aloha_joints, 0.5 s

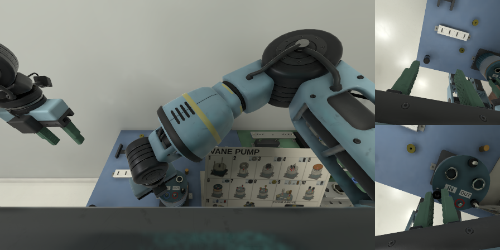R joints 114 -8 -111 112 90 -62 85, 249 94 174, 9 6 -99, 55 -83 0, 14. L joints 117 74 -93 126 -76 99 -125, 324 338 326, 0 -1 -100, 3 -100 1, 60. Torso joints 517. Base. Head 0 46. Camera 93 0 623, 70 0 -72, 0 -100 0
[2.044, 1.293, -1.627, 2.197, -1.326, 1.724, -2.190, 0.55, 1.988, -0.136, -1.944, 1.961, 1.576, -1.078, 1.482, 0.13, 0.517, 0.000, 0.000, 0.000, 0.000, 0.800]

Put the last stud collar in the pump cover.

[2.044, 1.293, -1.627, 2.198, -1.326, 1.724, -2.189, 0.55, 1.981, -0.140, -1.954, 1.960, 1.564, -1.070, 1.488, 0.00, 0.517, 0.000, 0.000, 0.000, 0.000, 0.800]
